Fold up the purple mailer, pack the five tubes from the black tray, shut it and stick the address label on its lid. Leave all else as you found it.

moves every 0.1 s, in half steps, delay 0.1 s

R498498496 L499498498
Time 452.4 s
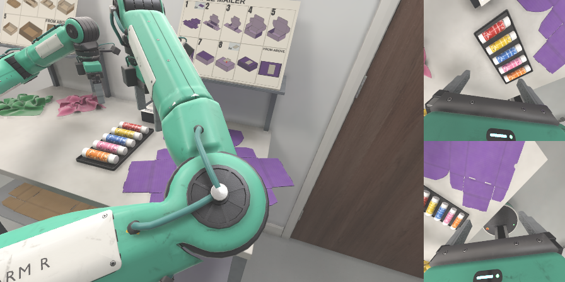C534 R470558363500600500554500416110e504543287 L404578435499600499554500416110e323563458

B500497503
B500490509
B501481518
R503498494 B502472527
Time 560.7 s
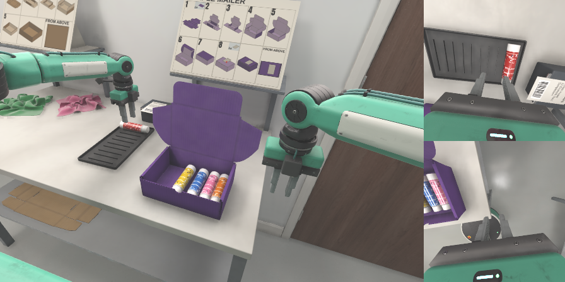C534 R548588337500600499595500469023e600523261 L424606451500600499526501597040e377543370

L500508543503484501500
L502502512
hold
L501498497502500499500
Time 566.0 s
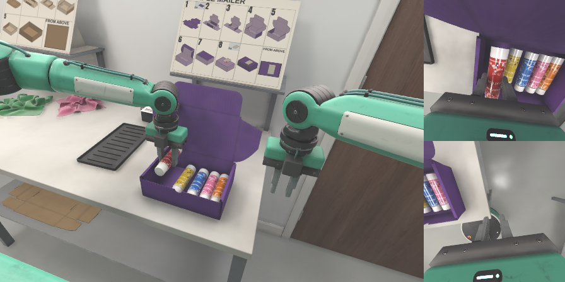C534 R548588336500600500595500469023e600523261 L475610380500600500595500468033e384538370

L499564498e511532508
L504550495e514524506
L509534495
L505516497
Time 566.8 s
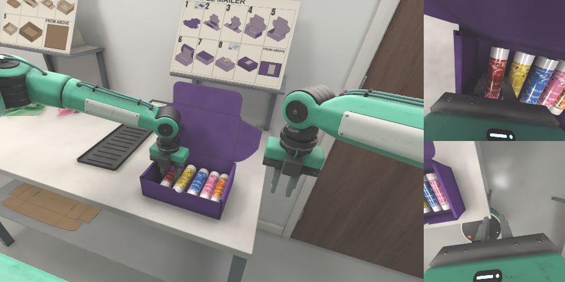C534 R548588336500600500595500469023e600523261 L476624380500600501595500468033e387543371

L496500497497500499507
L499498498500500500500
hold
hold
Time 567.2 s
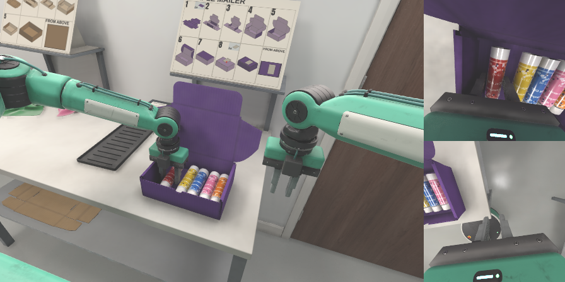C534 R548588336500600500595500469023e600523261 L476624379500600500595500468040e387543371

hold
L497490499
L497462499
L497430499
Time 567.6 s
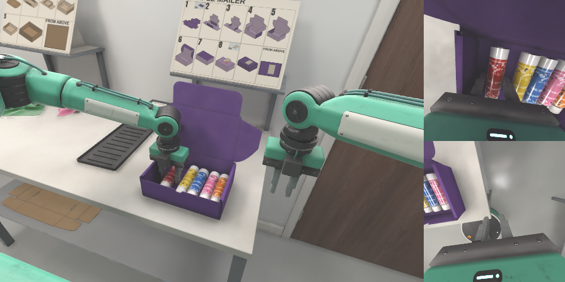C534 R548588336500600499595500469023e600523261 L476621379500600500595500468040e386542371

L498402496e492452489
L490392498500504500500
L466396504500516500500
L438412511500530500500
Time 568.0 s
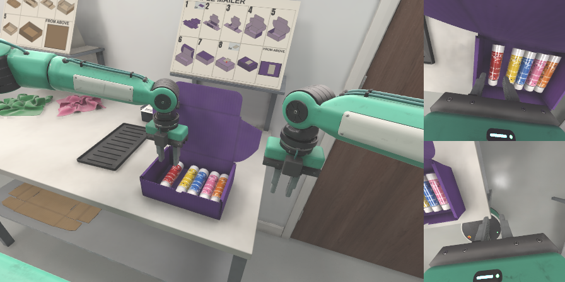C534 R548588336500600500595500469023e600523261 L473599380500600501593500463040e381532368

L409436517500542500500e417484481
L392454519500550500500e406496477
L386462520501552502500e404506474
L387462522501554502500e407510470
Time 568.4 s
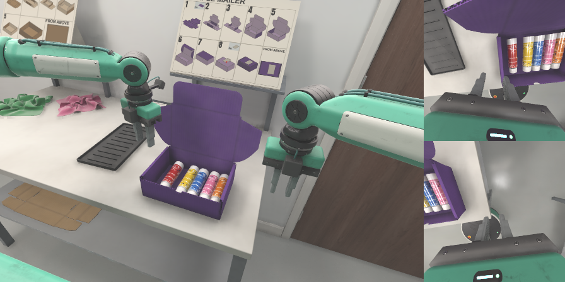C534 R548588336500600500595500469023e600523261 L452588384501600501575500433040e361530363

L390462523499554503500e412512467
L404462533500556500500e431516473
L447470558497558495500e473516492
L493476581495560491500e519514515
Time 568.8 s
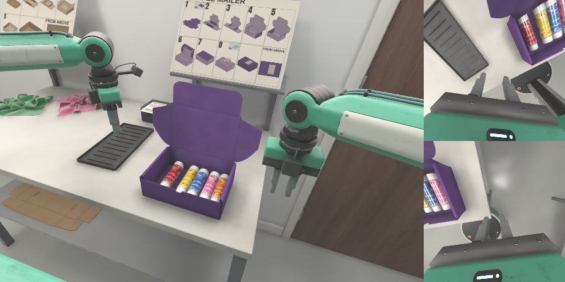C534 R548588336500600500595500469023e600523261 L433580393503600499540498409040e346533358

L530482595494560489500e558512532
L547486602495558487500e583512542
L553486603495558487500e597514541
L550486598495554487500e607516538
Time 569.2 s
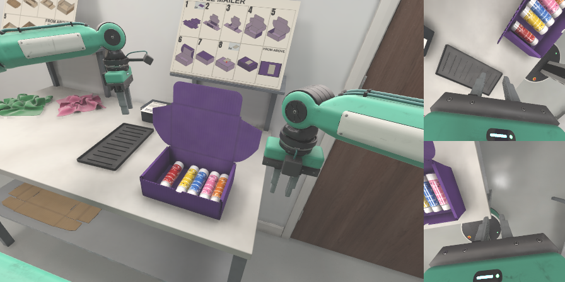C534 R548588337500600499595500469023e600523261 L442577414510599491497491400040e361535365

L543488581496546488500e601512528
L532492560498534492500
L516496530500518496500
hold
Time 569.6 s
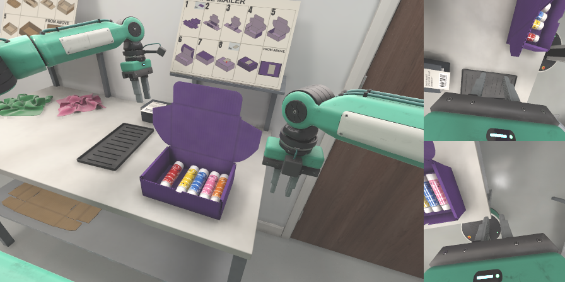C534 R548588337500600500595500469023e600523261 L448575428513598484471489405040e378537369

hold
hold
hold
hold
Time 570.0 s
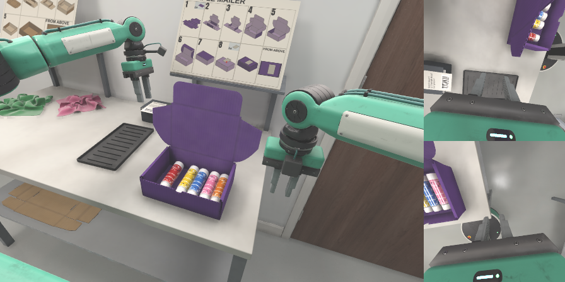C534 R548588336500600500595500469023e600523261 L448575428514598485471489405040e377537369

L501498497
L501498497
L501498497
hold
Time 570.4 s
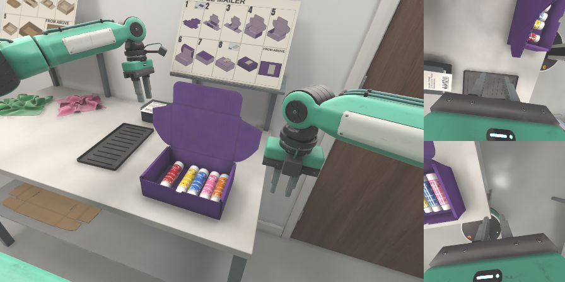C534 R548588336500600500595500469023e600523261 L449575428514598485471489405040e378537369

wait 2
B494500498
B481502494
B468503490
B465504489
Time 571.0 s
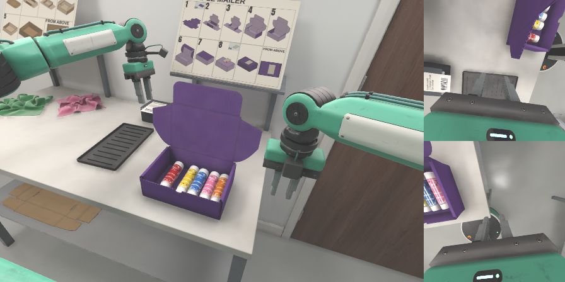C534 R548589331500600499595500468023e597523251 L450576424513598484470489405040e377537363

B473503492
B487501496
hold
hold
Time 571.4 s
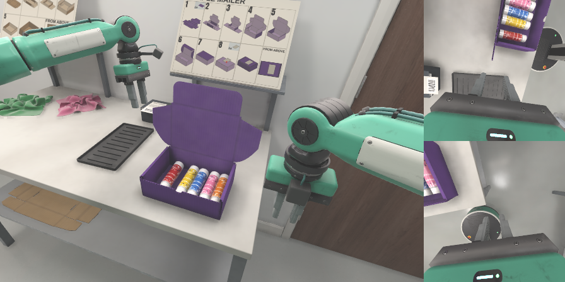C534 R545588319500600500594500466023e595523243 L449575413513598485468490406040e377537358

hold
hold
L496492493502500499500
hold
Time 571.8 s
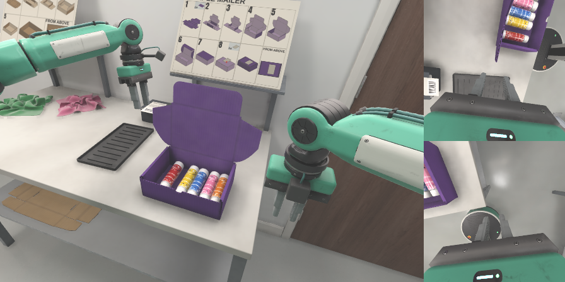C534 R545588319500600500594500466023e595523242 L449575414513598485468490406040e376537358

hold
L499500498
hold
R499496503500496500512 L498496496500500500496
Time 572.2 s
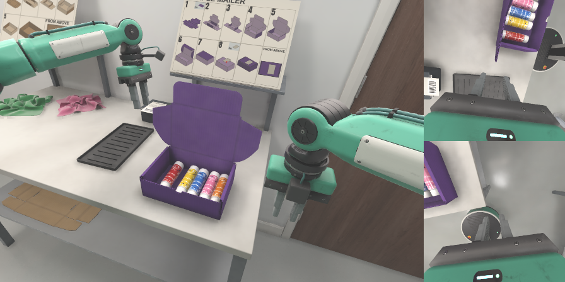C534 R545588320500600499594500466023e595523242 L449575414513598485468490406040e376537358

R501492522501482502500
R504488546503464505500
R507482569504448507500
R509480581506438506500e484504554
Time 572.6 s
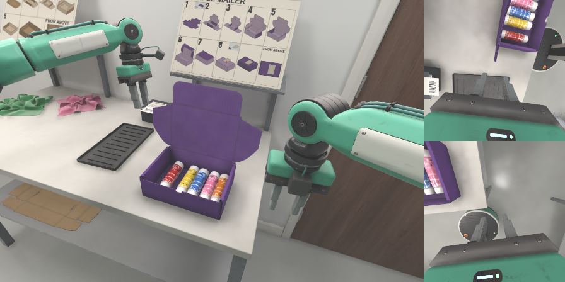C534 R547586329497600501599503490035e594524248 L449575414513598485468490406036e376537358

R509478586506434508500e478504561
R508478587506432508500e478510564
R509478584506432508500e475514568
R509478584506432508500e470514571
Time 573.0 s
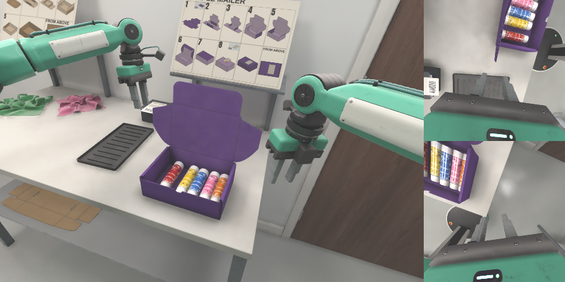C534 R549582346491600502594508534035e589525261 L449575414513598485468490406036e376537358

R509476584506434508500e466516572
R509478584506434508500e458516579
R509478584506432508500
R509480581506434508500
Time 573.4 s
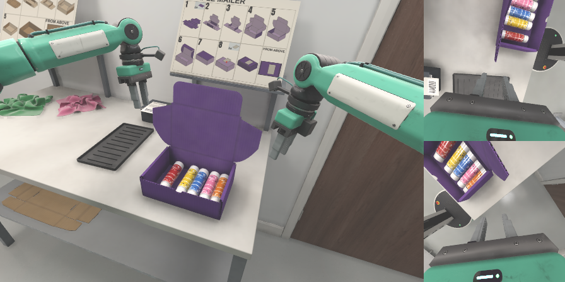C534 R552578365484599499565511575035e581528277 L449575414513598485468490406036e376537358

R509482568506446506500
R506486549505460504500 L499498498
R502490524503478501500
R500496504
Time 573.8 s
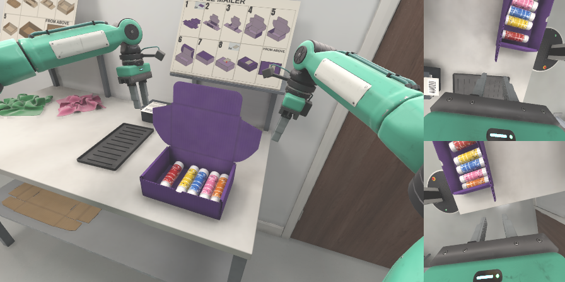C534 R554574378479598496533511594035e572532289 L449575414513598485468490406036e376537358

hold
R501498497502500499500
hold
R496500500 L503500496
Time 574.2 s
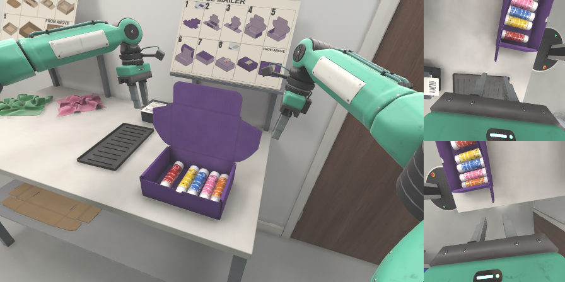C534 R554574378480598496532510594035e572532289 L449575414513598485468490406036e376537358

R481504503 L517506489
R464510508e481500519 L534510482
R447510515e472500524 L550510478
R437508518e466502530 L559508475
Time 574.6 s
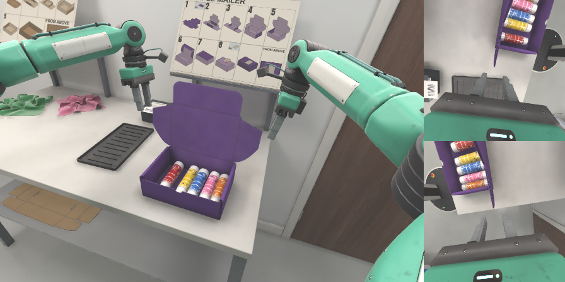C534 R549576380480598496532511594035e569531291 L454577412513598485468490406036e380538358

R440506516 L554506478
R456502512 L541502483
R478500505 L522500490
L506498494
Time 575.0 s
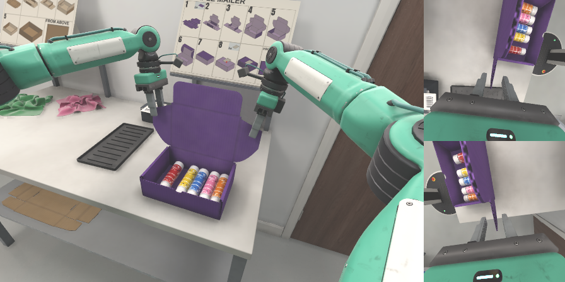C534 R538577384480598496532511594035e565531295 L465578408513598485468489406036e386538359

R498498496
hold
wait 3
R500498496
hold
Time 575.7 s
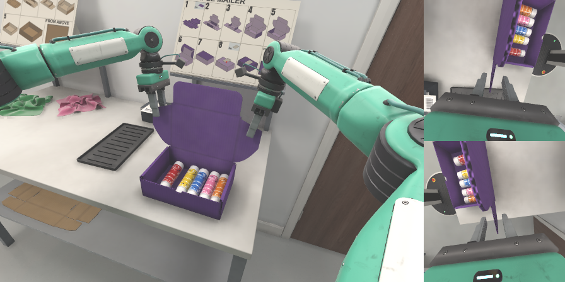C534 R537578384480598496532510594035e565532295 L465578408513598485468490406036e385538359

hold
R499496498502500499464 L499498498500500500464
hold
R499498498500500500500
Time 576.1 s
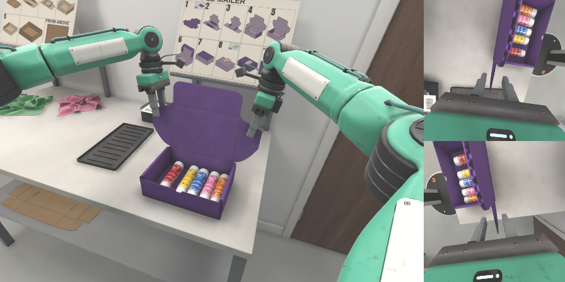C534 R537577384481598496532510594021e565531295 L465578408513598485468490406024e385538359

hold
hold
hold
hold
R497498495500512500500 L499498494500490500500
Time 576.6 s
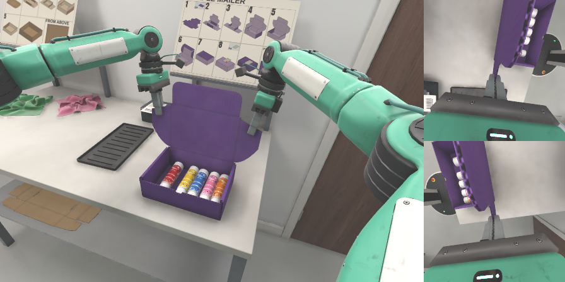C534 R537577384481598496532510594002e565531295 L465578408513598485468490406002e385538359

R497498490497528499500 L500498491497472504500
R493498488494546497500 L500496487497454506500e496490497
R490496485493560495500 L500496482498442508500e491484496
R484496483494568494500e502476487 L501494477498432510500e488484495
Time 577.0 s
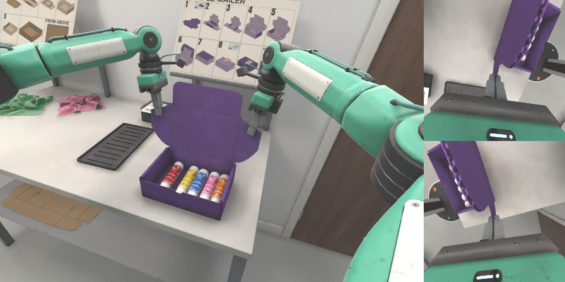C534 R537577382482598498555512583002e567529292 L465578407513598487493488401002e382536358

R482496483495574491500e500472487 L504494473501424511500e490482494
R478496484497578490500e495472491 L508496473501422511500e497478495
R475496486497578490500e486472496 L512496476501422511500e506476494
R474496489497578490500e481470499 L515496476503422510500e514476492
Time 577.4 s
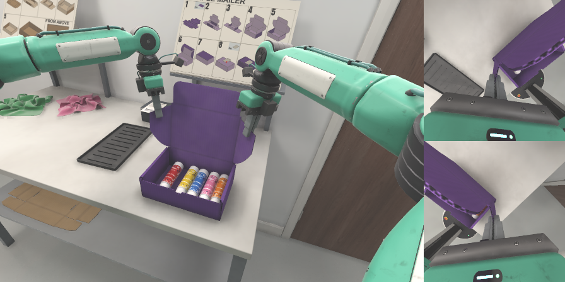C534 R533577379489599504591509540002e567522289 L466577402511599496547491412002e380531356

R475498491500576491500e478470501 L516496475505424509500e517476493
R474498494502572490500 L517498477506430506500e522478495
R475498495502566490500 L516498480506434506500e524480494
R476502490510558493500 L513500477512442501500e510480493
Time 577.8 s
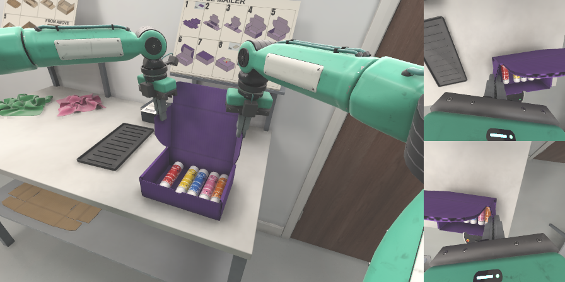C534 R527576378499600507599502486002e562515288 L469577397505600505587498450002e383525354

R478504480522546490500 L506504469521454493500e485476490
R480510467535532488500 L499510460533468489500
R482516458543518486500 L492516455542480485500
R484524452548508484500 L486524453547490482500
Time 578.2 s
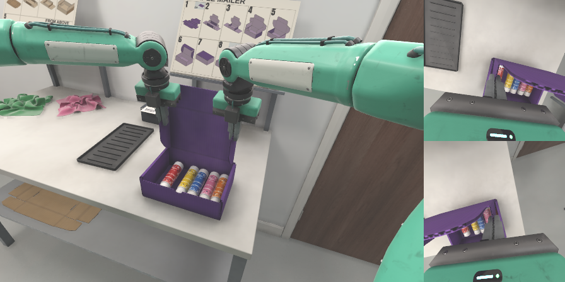C534 R523578373511596525590501457002e564506280 L470579391506596527598499479002e375519351

R485532451553504481500e523486463 L484530452551496482500
R486540453555502480500e521502480 L482538453556500482500
R491546457555498480500 L484544457556502482500
R492550464552498479500e511538526 L486546465554502482500
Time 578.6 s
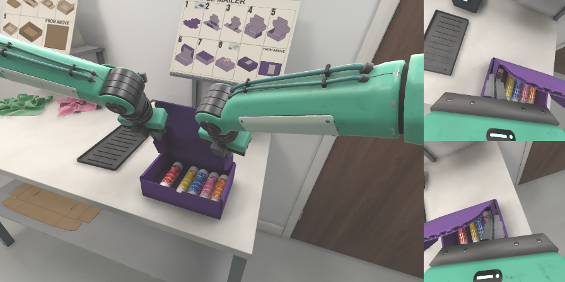C534 R519586363523576560590506457002e567504274 L467587381518576562597494478002e368518349

R493550470549498481500e523578547 L487546471551502484500
R496544480543498484500e526596549 L493540479544502488500
R497534486534500487500e521592543 L496532484536504490500
R500522491520500491500e512566527 L496518488521504493500
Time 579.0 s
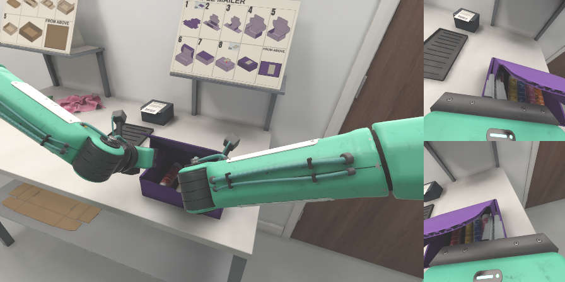C534 R517595357529548583592508463002e572521282 L465596375526548584596493474002e373525354

R500508496e507530512 L499506494
hold
hold
R501500502500502500514 L501498497502500499515
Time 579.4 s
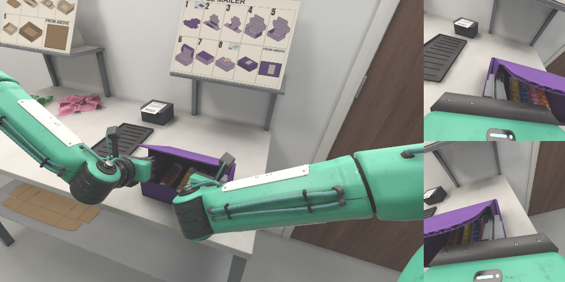C534 R517597356530542585593507463002e573524283 L464598374528543586596493473002e375527354

L501498497502500499514
hold
hold
hold
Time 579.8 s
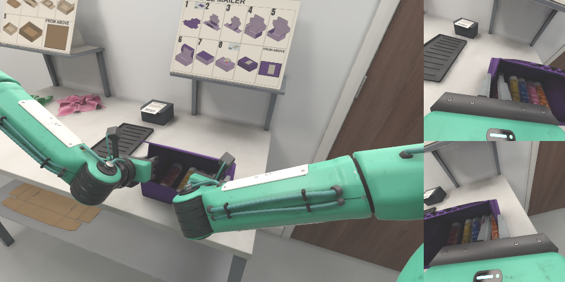C534 R517597357531542585592507463016e573524284 L465598374528542587596493473016e375527355

hold
hold
R497494490 L495492491
R495484478 L491484480
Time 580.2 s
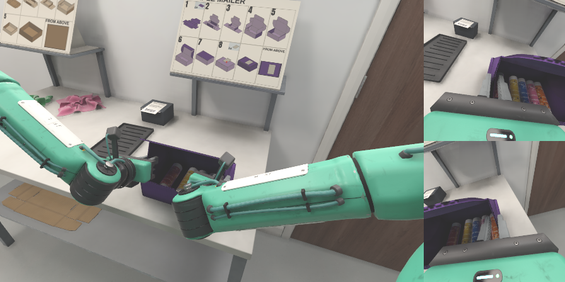C534 R517597357531542585592507463016e573524284 L464598374528542586596493473016e375527354

R495478469 L485476472
R497476465e505484484 L482476471
R515482469 L469482485
R541492476e550522453 L451492506e441496486
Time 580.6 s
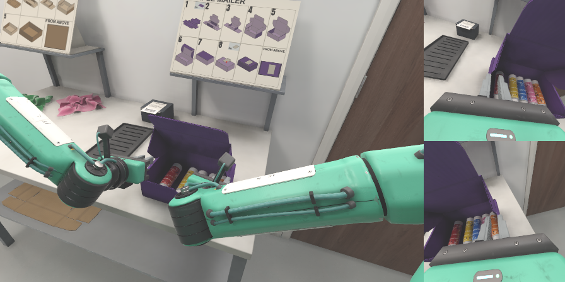C534 R517593350531542585593507463016e576521279 L461594369528542586596493472016e370525353

R559498480e570542435 L441498520e423504482
R567502480e571554426 L438500524e404528486
R553498485498492501500e564546420 L448500534485502506500e405522476
R530492493496482505500 L466500547462504518500e425486465
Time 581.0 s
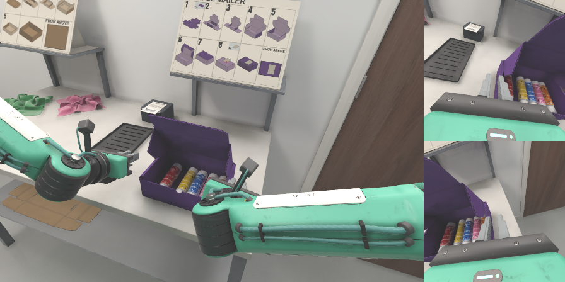C534 R529593346530543585593507463016e590531263 L448594373528544586596493472016e351528349

R516484496496470509500e550526403 L484492554447506524500e461458464
R516480496498460513500e554544380 L490490553442506524500
R519476497502456512500 L496488552442506522500
R518472500508452511500 L500490552440506523500
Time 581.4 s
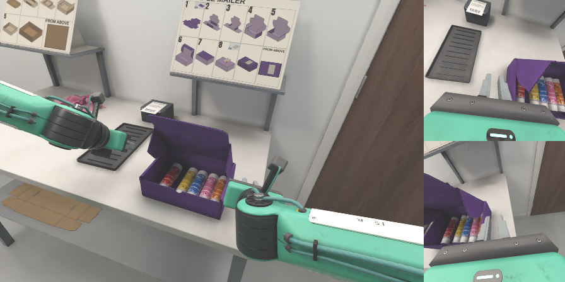C534 R533590345506546589598514486016e600538240 L445593386520576561595498470016e347519343

R513466502517450507500 L511492555440504523500
R509462504523448501500e511518426 L526492557439504521500
R505464509525448496500 L538494554442502519500
R498464513528450492500 L545492551446500518500
